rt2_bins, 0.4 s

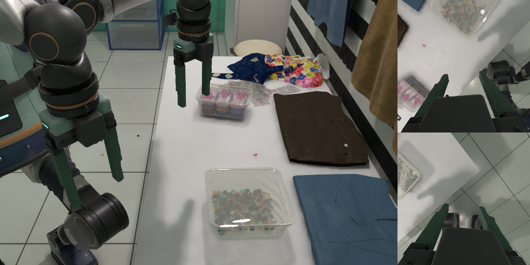R 442 25 273, 2 4 -100, -2 -100 -4, 61. L 303 361 234, 0 0 -100, -1 -100 0, 63. Camera 840 -161 656, -58 58 -57, 71 71 0

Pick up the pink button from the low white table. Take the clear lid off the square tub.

0 119 155 106 178 111 107 167 139 159 103 127 128 112 161
